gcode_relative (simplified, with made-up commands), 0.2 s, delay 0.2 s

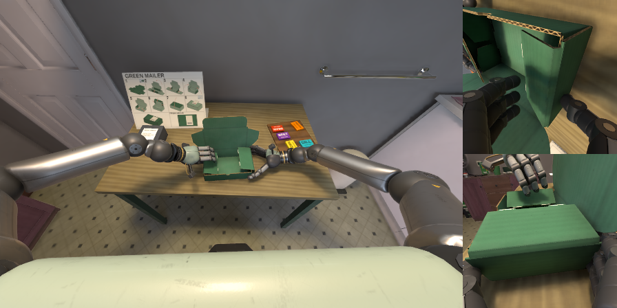R 538 -98 838, 5 96 -27, 100 -4 1, 126, tips 0 -83 140, 23 76 144, 0 73 147, -23 70 148. L 540 100 868, 35 -57 -74, 0 79 -61, 53, tips 0 37 145, 23 -34 147, 0 -34 147, -23 -34 147. Base. Camera 128 -2 1460, 59 -2 -80, -3 -100 0

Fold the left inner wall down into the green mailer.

T1 G91 G1 X-0.9 Y5.3 Z0.2 A0.0 B-0.3 C1.0 S126.1
T1 M100 (thumb) 0.0 -4.7 -1.6
T1 M100 (index) 0.0 2.4 -1.2
T1 M100 (middle) 0.0 4.3 -1.3
T1 M100 (ring) 0.0 6.1 -1.6
T2 G91 G1 X0.0 Y-0.4 Z0.1 A0.0 B0.0 C0.0 S53.3
